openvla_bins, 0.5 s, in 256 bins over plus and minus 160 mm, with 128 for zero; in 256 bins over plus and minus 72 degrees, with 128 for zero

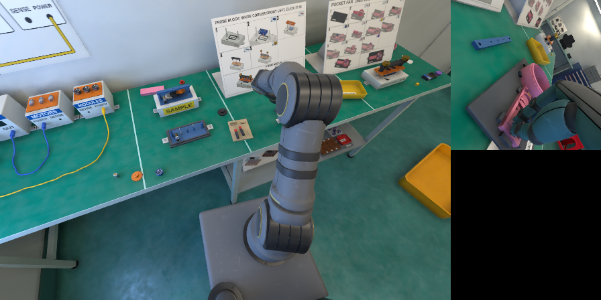R 250 -151 769, 20 63 75, 91 -41 10, 0, tips 14 33 105, 19 43 106, 3 42 106. Base. Camera 602, 0 -54 -84

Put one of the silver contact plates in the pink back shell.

129 131 129 142 122 130 0 128 128 128 128 128 128 128 128 128 128 128 128
